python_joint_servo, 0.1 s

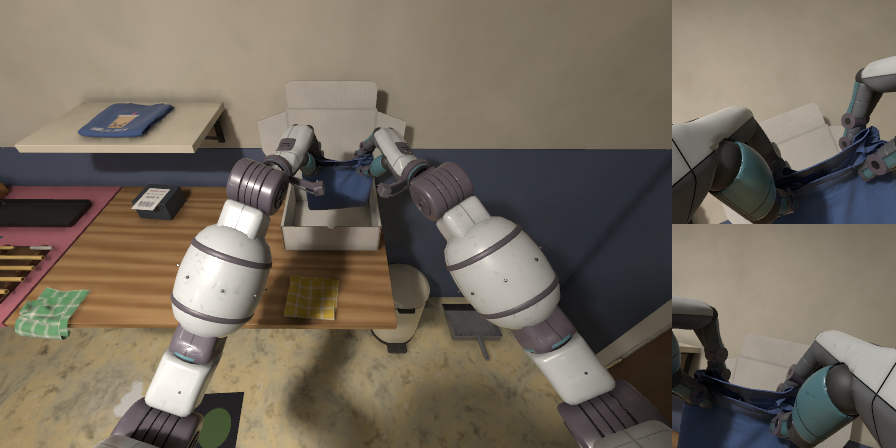R joints 46 27 -27 110 18 -41 41, 810 -63 1110, 57 47 -67, 75 2 66, 3, tips 21 40 154, 31 64 155, 6 64 156. L joints 42 10 -18 112 6 -54 25, 812 47 1112, 62 -29 -73, -76 2 -66, 4, tips 21 -40 154, 30 -64 155, 6 -64 154. Torso joints 524. Base. Head 0 43. Camera 165 0 1504, 73 0 -68, 0 -100 0
right.servo_j([0.800, 0.478, -0.476, 1.921, 0.323, -0.713, 0.715])
right.gripper.move(0.003)
right.move_thumb(0.021, 0.040, 0.154)
right.move_index(0.031, 0.064, 0.155)
right.move_middle(0.006, 0.064, 0.156)
left.servo_j([0.733, 0.180, -0.317, 1.954, 0.102, -0.943, 0.432])
left.gripper.move(0.004)
left.move_thumb(0.021, -0.040, 0.154)
left.move_index(0.030, -0.064, 0.155)
left.move_middle(0.006, -0.064, 0.154)
torso.move(0.524)
base.move(0.000, 0.000, 0.000)
head.move(-0.001, 0.752)

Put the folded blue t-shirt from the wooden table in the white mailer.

right.servo_j([0.838, 0.467, -0.498, 1.854, 0.346, -0.680, 0.697])
right.gripper.move(0.000)
right.move_thumb(0.023, 0.061, 0.148)
right.move_index(0.029, 0.055, 0.151)
right.move_middle(0.007, 0.056, 0.152)
left.servo_j([0.778, 0.234, -0.367, 1.899, 0.093, -0.900, 0.512])
left.gripper.move(0.000)
left.move_thumb(0.023, -0.059, 0.148)
left.move_index(0.029, -0.051, 0.151)
left.move_middle(0.006, -0.060, 0.153)
head.move(-0.003, 0.752)
